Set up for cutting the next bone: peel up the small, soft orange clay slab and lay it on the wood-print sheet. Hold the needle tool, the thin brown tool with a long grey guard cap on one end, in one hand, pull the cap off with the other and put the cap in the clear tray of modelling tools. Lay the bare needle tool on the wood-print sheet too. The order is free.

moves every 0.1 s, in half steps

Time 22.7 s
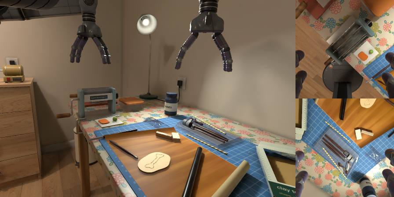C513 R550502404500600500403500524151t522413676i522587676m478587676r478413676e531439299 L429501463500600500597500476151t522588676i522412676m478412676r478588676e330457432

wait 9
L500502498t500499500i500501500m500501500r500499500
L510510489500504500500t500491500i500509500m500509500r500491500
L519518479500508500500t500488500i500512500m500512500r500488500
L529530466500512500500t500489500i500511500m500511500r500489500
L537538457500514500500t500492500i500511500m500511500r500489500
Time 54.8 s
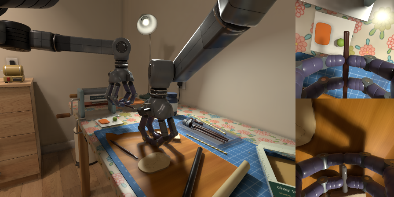C513 R510574390500600500428500570000t522492657i522506657m478511655r478488655e535459299 L471552437500600500569500572002t522512655i522490655m478490655r478513655e365480427

Ri500493496
hold
hold
R498488498
R497474495
R496466497
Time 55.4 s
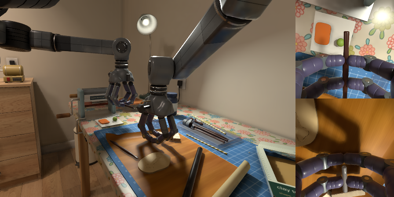C513 R510571390500600500428500570000t522492657i522506657m478511655r478488655e535457299 L471552437500600500570500572002t522512655i522490655m478490655r478513655e366480427

R496466497
R498478498
hold
hold
R512494504500492500500
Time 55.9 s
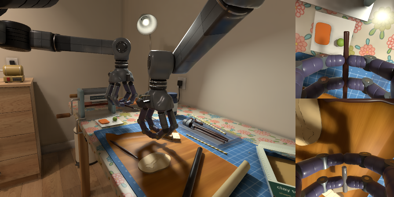C513 R510566390500600500428500569000t522492657i522506657m478511655r478488655e534453298 L471552437500600500570500572002t522512655i522490655m478490655r478513655e366480427

R523488505500482500500t500503498i500495497m500499499r500502499 Li500529474m500528476r500474484
R536482505500474500500
R544480506500468500500t500502498i500496497 L501500496500498500500
R551480510500466500500 L509504481500492500500
R551484510500466500500 L518510462500484500500
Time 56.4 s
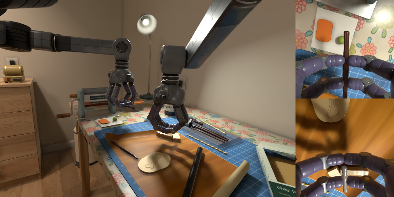C513 R521561392500600500411500547000t522491656i522507656m478512655r478488655e533450297 L472553435500600500566500575002t522512655i522490655m478490655r478513655e366481427

R553488510500466500500i500496498r500502500 L527514443500474500500
R553492508500464500500t500502499i500497498 L533516430500468500500
R553494508500464500500 L535516424500466500500
R555498508500466498500 L536516422500464500500
R555498510500466498500t500501499i500497498 L536518422500464500500
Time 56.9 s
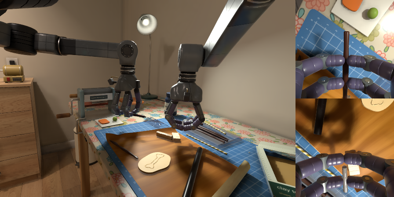C513 R536560394500600500401500515000t522491656i522507656m478512655r478488656e534451297 L481557415500600500540500592002t522512655i522490655m478490655r478513655e375484423

R555498510500464500500 L534518422500464500500
R555498510500464500500 L534518422498464500500
R553498510500466498500t500501498 L536518422498466500500
R553498510500466498500i500498498 L535524424500466500500
R553498508500464498500 L533530430500468498500
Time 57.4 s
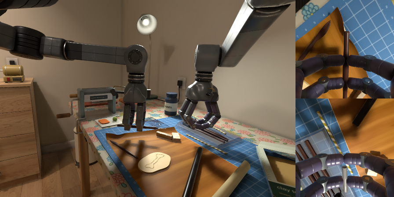C513 R550559396500600500401499484000t522491655i522506656m478512655r478488656e535456298 L490562396500600500510500599002t522512655i522490655m478490655r478513655e386487415

R555498508500464498500 L522540449500478498500
R555500510500466500500 L510546475500488500500
R555508512500466500500 L503538490
R555520512500468498500 L500526498
R545532509500478498500 L500512500500500498500
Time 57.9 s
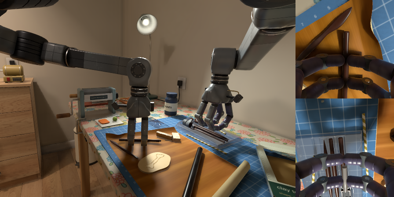C513 R567562399499600500413499451000t522491655i522507655m478512655r478488656e536466302 L493573388500600500499500600002t522512655i522490655m478490655r478513655e390492410

R528542504500490498500
R514536502500496498500
R508524501 Lt500482487i500528479m500528479r500471480
R504510501
hold
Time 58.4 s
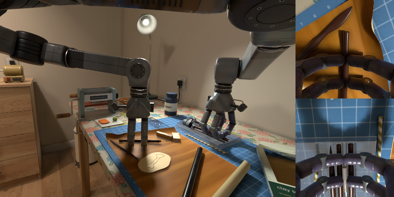C513 R570569399500600500414499448000t522491655i522507655m478512655r478488656e536473304 L493573388500600500499500600002t522512655i522490655m478490655r478513655e390492410

hold
hold
hold
Rt500498500i500501500m500501500r500500499 Lt500490494i500516491m500516491r500484491
Rt500488501i500513501m500509501r500492500 Lt500501500i500501500m500501500r500499500
Rt500478502i500525501m500517501r500483500 Lt500502500i500499500m500499500r500501500
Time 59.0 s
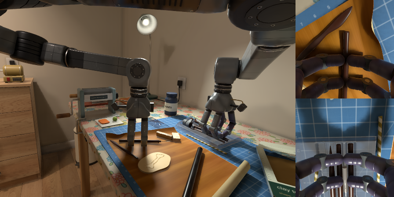C513 R570569399500600500414500448003t522487655i522509656m478514655r478486655e536472304 L493573388500600500499500600003t522512656i522490656m478490656r478513656e390492410

Rt500477502i500526501m500519501r500481501 Lt500503499i500497499m500498499r500502499
Ri500518500 Lt500503499i500497499m500497499r500503499
Rt500494500i500508499r500493500 Lt500506501i500492500m500492500r500506500
Rt500499500 Lt500504500
Rt500501499i500499500r500498500 Lt500502500r500503500
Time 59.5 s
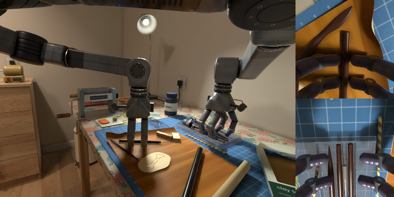C513 R570569399500600500414500448051t522465657i522534656m478532656r478468656e536472304 L493573388500600500499500600015t522518656i522484656m478484656r478518656e390492410

Rt500502499i500499500r500499500 Lm500498500
Lt500500501
hold
hold
Rt500501500i500499500 L500500500
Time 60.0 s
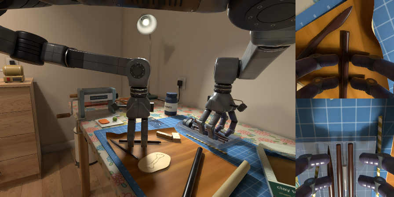C513 R570569399500600500414500448048t522467656i522534656m478533656r478467656e536472304 L493573388500600500499500600019t522519656i522481656m478481656r478520655e390492410

hold
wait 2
R498486500 L498486500
R496462501 L498462500
R479444507 L490436503
R447444515500502500500 L473418504
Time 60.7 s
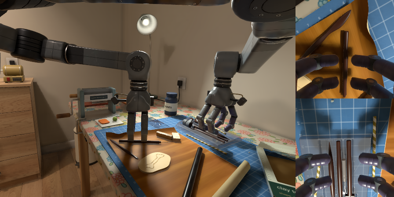C513 R568562400500600500414500448046t522467656i522533656m478533656r478467656e536469303 L492565388500600500499500600019t522519656i522481656m478481656r478520655e389489412

R420456523500502500500 L455414505
R407472527500502500500 L438420509e450476539
R403486530 L426428509e442480540
R401494530500502502500 L418438510e434484539
R399498530 L411450513
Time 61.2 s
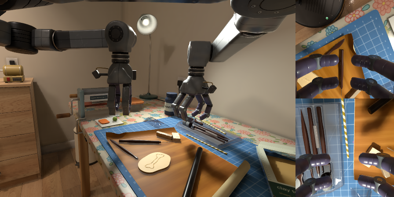C513 R546555407500600500414500450046t522467656i522533656m478533656r478467656e537470303 L478546390501600501499499600019t522519656i522481656m478481656r478520655e374482423

R399498530500502500500 L403464512
R399500530500502500500 L399476513
R399500530 L397480513
R401502528500502502500 L397482513
R401502528 L397484513
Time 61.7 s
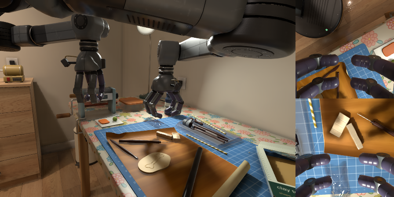C513 R516555416500600500412500452046t522467656i522533656m478533656r478467656e536484312 L448537395502600501498499600019t522519656i522481656m478481656r478520655e348480431

R399502530498502500500e488556553 L397484513
R399500530e483556558 L397484513
R401500530500502500500 L399484513
R399502528 L401484512
R401502528500502500500 L411486511
